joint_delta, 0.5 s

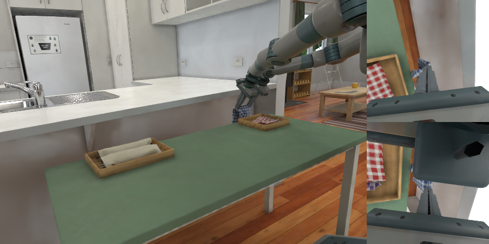R joints 69 25 -85 62 51 -52 -41, 872 -211 93, 54 2 -84, 84 -1 54, 2. L joints 75 -20 -114 15 80 -45 -42, 871 -103 93, 54 -3 -84, 84 0 54, 2. Torso joints 737. Base. Camera -260 1013 413, 82 -51 -25, -54 -84 -5

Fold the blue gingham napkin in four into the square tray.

R513484502491514481489501 L529541499576493484538499 B500500500
